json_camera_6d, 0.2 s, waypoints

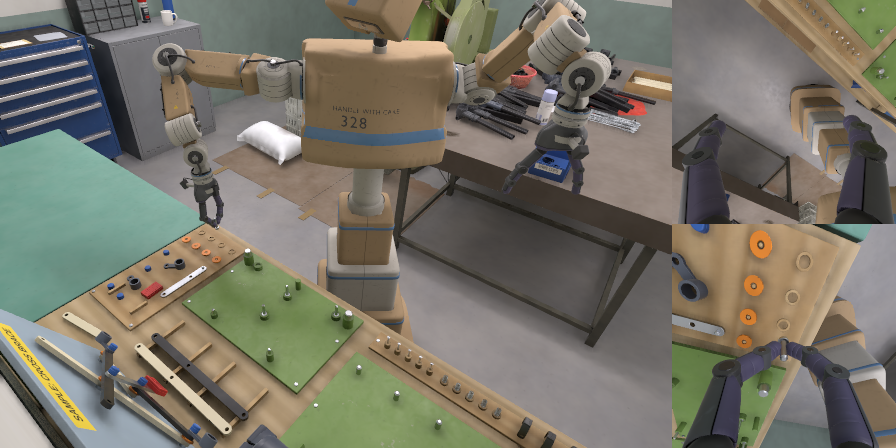R -376 -8 1309, 7 82 57, 39 -55 74, 2, tips 0 -10 146, 0 9 146. L 431 -75 878, -3 79 61, -100 -1 -3, 126, tips 0 75 146, 0 -74 147. Base. Camera 900, 3 -79 -61
{"right": {"position": [-0.376, -0.008, 1.309], "rotation": [-0.918, -0.176, 0.355, 0.391, -0.551, 0.737], "gripper": 0.002, "thumb": [0.000, -0.010, 0.146], "index": [0.000, 0.009, 0.146]}, "left": {"position": [0.431, -0.075, 0.878], "rotation": [0.021, 0.615, -0.788, -0.999, -0.008, -0.034], "gripper": 0.126, "thumb": [0.000, 0.075, 0.146], "index": [0.000, -0.074, 0.147]}, "base": [0.000, 0.000, 0.000]}

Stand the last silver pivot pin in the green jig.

{"right": {"position": [-0.332, 0.015, 1.281], "rotation": [-0.910, -0.115, 0.398, 0.391, -0.552, 0.736], "gripper": 0.000, "thumb": [0.000, 0.000, 0.141], "index": [0.000, -0.007, 0.139]}, "left": {"position": [0.430, -0.075, 0.878], "rotation": [0.021, 0.615, -0.789, -0.999, -0.010, -0.035], "gripper": 0.126, "thumb": [0.000, 0.075, 0.146], "index": [0.000, -0.074, 0.147]}, "base": [0.000, 0.000, 0.000]}
